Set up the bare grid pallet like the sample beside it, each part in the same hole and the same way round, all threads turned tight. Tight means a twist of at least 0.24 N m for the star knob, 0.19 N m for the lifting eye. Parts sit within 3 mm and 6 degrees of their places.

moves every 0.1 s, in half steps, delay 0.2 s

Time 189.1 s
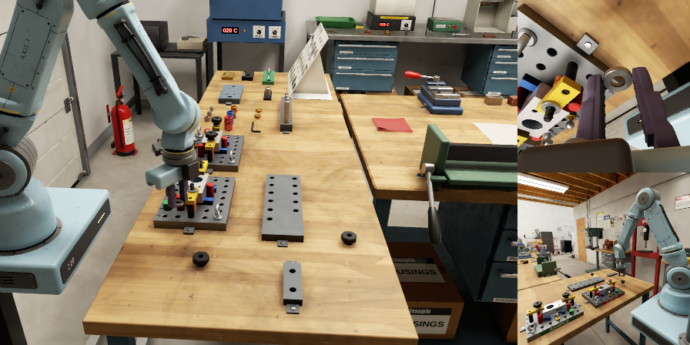C527 R461627469500600499439500421023e413511469

R509484610503496500500
R511488609500496500500
R509492610500496500500
R509498607500496500500
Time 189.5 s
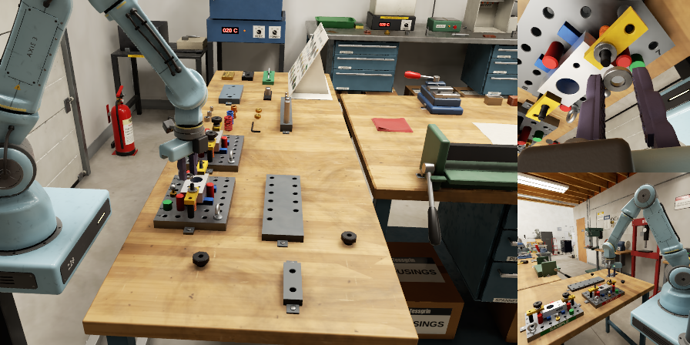C527 R463623492500600500441500419023e411511479

R509506599501494499500
R507516583501494499500
R506526555501496501500
R502524527501496501500
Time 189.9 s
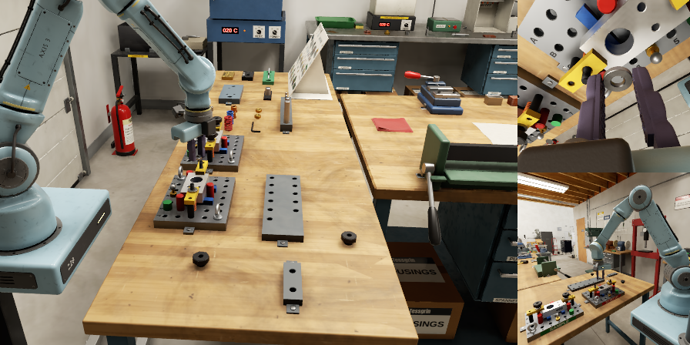C527 R465623515500600500444500417023e412515489

R500514508
hold
hold
hold
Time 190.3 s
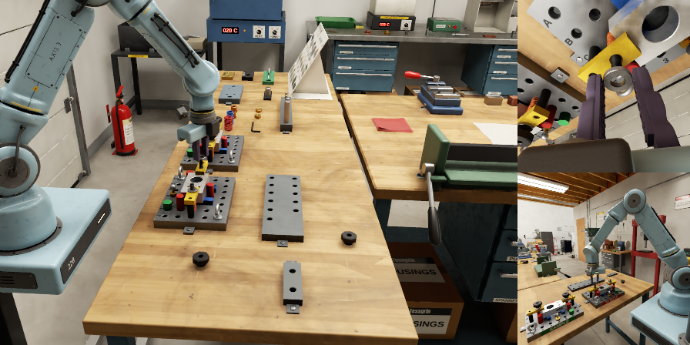C527 R465627523500600501446500416023e415518494

R500500500
R500504500499500499500
R500508500
R500510500499500499500
R500510500
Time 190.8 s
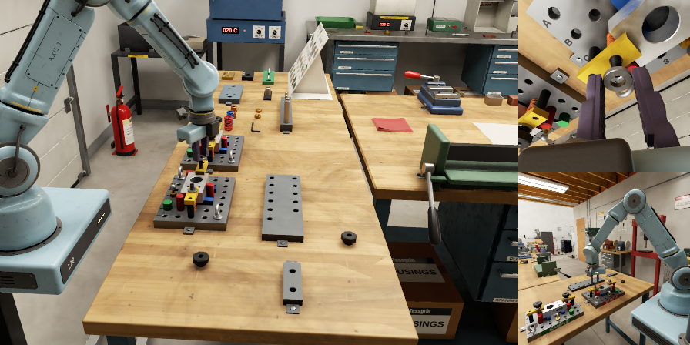C527 R465628523500600500446500416023e415518495

R500510500
R500510500
R500512500
R500512500
